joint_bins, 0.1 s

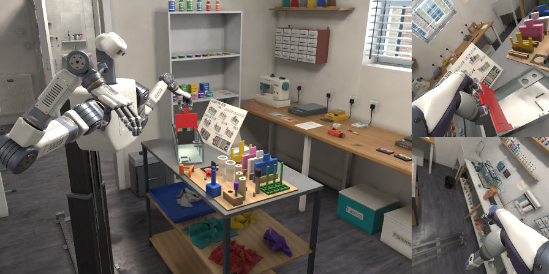R joints 131 96 -74 123 -79 107 -151, 320 -420 526, 0 0 -100, 100 0 0, 96, tips 15 -12 123, 21 106 124, 4 106 125, -13 107 122, -28 104 102. L joints -29 41 92 96 62 -99 -29, 154 726 281, 3 1 -100, -91 -41 -3, 16, tips 15 -25 124, 16 -67 125, 7 -45 62, -10 -42 56, -22 -42 51. Torso joints 834. Base. Camera 852 -1395 869, -25 91 -33, 97 26 -1

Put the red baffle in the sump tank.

128 128 128 128 128 128 128 255 128 128 128 128 128 128 128 128 128 128 128 128 128 128 128 128 127 127 130 126 130 129 2 128 128 128 128 128 128 128 128 128 128 128 128 128 128 128 128 128 128 128
